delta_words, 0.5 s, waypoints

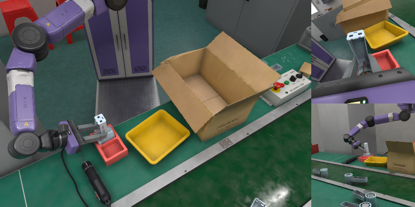R -206 712 484, 69 49 53, 55 13 -82, 35. Camera 802, 0 75 66, 100 0 0

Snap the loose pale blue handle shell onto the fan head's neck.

R right 5 up 43 tipnear 2 ccw 1 close 20
